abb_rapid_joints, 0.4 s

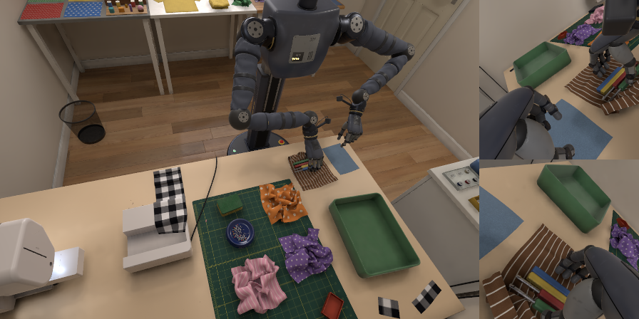R joints 51 22 -92 106 13 -80 85, 447 8 779, 0 0 -100, 99 13 0, 57, tips 15 11 125, 21 83 125, 4 83 126, -13 83 122, -28 85 109. L joints 42 71 -87 130 0 -37 83, 395 182 828, 11 -24 -96, -94 30 -18, 25, tips 15 -19 124, 15 -75 125, 6 -43 74, -10 -40 66, -22 -39 60. Torso joints 709. Base. Camera 954 -574 1677, -54 23 -81, 28 96 8
T_ROB_R: MoveAbsJ [51.0,21.5,-91.9,106.3,13.4,-80.1,84.6], vmax, fine, tool0;
T_ROB_R: g_MoveTo 57.0;
T_ROB_R: Set_thumb [14.9,11.0,124.5];
T_ROB_R: Set_index [21.2,82.9,125.4];
T_ROB_R: Set_middle [4.4,83.0,125.7];
T_ROB_R: Set_ring [-12.7,82.7,121.9];
T_ROB_R: Set_little [-27.7,85.1,109.1];
T_ROB_L: MoveAbsJ [42.0,71.1,-87.4,130.5,0.5,-37.4,83.2], vmax, fine, tool0;
T_ROB_L: g_MoveTo 25.1;
T_ROB_L: Set_thumb [14.6,-18.9,124.1];
T_ROB_L: Set_index [15.3,-74.6,125.3];
T_ROB_L: Set_middle [6.4,-43.4,74.1];
T_ROB_L: Set_ring [-9.8,-40.0,66.1];
T_ROB_L: Set_little [-21.5,-39.2,59.8];
Set_torso [709.3];
Set_base [0.0,0.0,0.0];

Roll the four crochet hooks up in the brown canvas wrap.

T_ROB_R: MoveAbsJ [51.5,21.7,-91.3,107.3,14.1,-81.1,84.2], vmax, fine, tool0;
T_ROB_R: g_MoveTo 56.6;
T_ROB_R: Set_thumb [14.8,11.3,124.5];
T_ROB_R: Set_index [21.1,82.9,125.4];
T_ROB_R: Set_middle [4.5,83.0,125.7];
T_ROB_R: Set_ring [-12.6,82.9,121.9];
T_ROB_L: g_MoveTo 24.9;
T_ROB_L: Set_thumb [14.7,-19.0,124.1];
T_ROB_L: Set_middle [6.6,-43.5,74.6];
T_ROB_L: Set_ring [-9.9,-39.9,66.1];
T_ROB_L: Set_little [-21.1,-39.3,59.0];
